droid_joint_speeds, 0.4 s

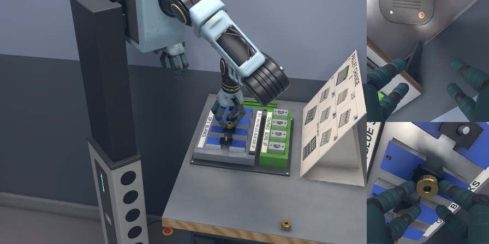R joints 24 55 -78 125 35 -69 -94, 258 -145 51, 3 13 -99, -97 25 0, 25, tips 18 -21 131, 19 20 132, -19 18 131, -19 -17 131. L joints -15 43 -33 136 24 -97 -35, 242 182 104, 0 0 -100, -8 100 0, 52, tips 19 34 131, 19 -34 131, -19 -34 131, -19 34 131. Torso joints 938. Base. Camera -548 -1219 922, 42 72 -55, 85 -52 -3

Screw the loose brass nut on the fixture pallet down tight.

[-0.42, -0.10, 0.40, 0.02, -0.38, -0.24, 1.92, 0.93, 0.000, 0.018, -0.005, 0.000, -0.026, -0.007, 0.000, -0.011, -0.005, 0.000, 0.011, -0.005, 0.00, 0.00, 0.00, 0.00, 0.00, 0.00, 0.00, 0.54, 0.000, 0.000, 0.000, 0.000, 0.000, 0.000, 0.000, 0.000, 0.000, 0.000, 0.000, 0.000, 0.000, 0.000, 0.000, 0.000]
